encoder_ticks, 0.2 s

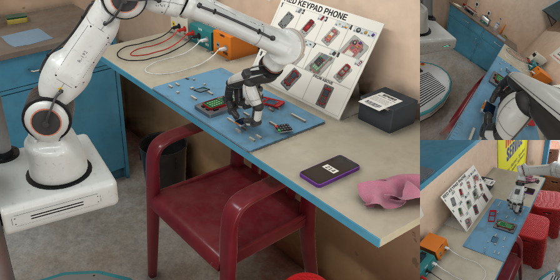R joints 19 30 87 -2 103 -158, 570 -71 33, -4 -2 -100, -16 99 -1, 16, tips 24 39 155, 24 90 157, 9 62 94, -14 59 84, -30 58 76. Torso joints 449. Base. Camera -131 -1332 791, 37 79 -49, 90 -44 -2
2265,2392,3033,2028,3219,246,16,24,39,155,24,90,157,9,62,94,-14,59,84,-30,58,76,449,0,0,2048

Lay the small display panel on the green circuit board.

2235,2376,3023,2031,3235,277,0,24,42,154,25,88,155,9,62,94,-15,59,84,-30,57,76,449,0,0,2048
